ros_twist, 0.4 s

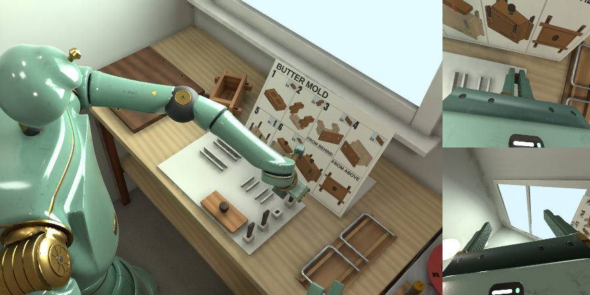R 551 -366 383, 53 59 61, 56 29 -77, 110. L 658 45 71, 41 27 -87, 54 -84 0, 9. Base. Camera 324 -616 1079, 11 64 -76, 99 -17 1

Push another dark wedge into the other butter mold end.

right_twist: {linear: {x: 0.000, y: 0.000, z: 0.000}, angular: {x: 0.00, y: 0.00, z: 0.00}}
right_gripper: {position: 0.110}
left_twist: {linear: {x: -0.001, y: 0.000, z: 0.036}, angular: {x: 0.00, y: 0.00, z: 0.00}}
left_gripper: {position: 0.000}
cmd_vel: {linear: {x: 0.000, y: 0.000}, angular: {z: 0.000}}
